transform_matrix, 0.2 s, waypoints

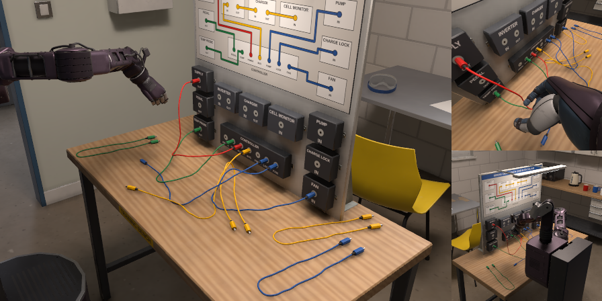R 562 -269 1045, 44 53 -73, 33 -85 -41, 15, tips 13 20 105, 13 59 105, 6 36 62, -8 34 55, -18 33 50. Base. Camera -136 -1566 1568, 54 71 -45, 79 -61 0
matrix: 0.836 0.334 0.436 0.562 0.064 -0.848 0.526 -0.269 0.545 -0.412 -0.730 1.045; gripper: 0.015; thumb: 0.013 0.020 0.105; index: 0.013 0.059 0.105; middle: 0.006 0.036 0.062; ring: -0.008 0.034 0.055; little: -0.018 0.033 0.050
base: 0.000 0.000 0.000

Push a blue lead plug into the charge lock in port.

matrix: 0.686 0.701 0.197 0.530 0.445 -0.617 0.649 -0.286 0.576 -0.357 -0.735 0.987; middle: 0.005 0.036 0.062
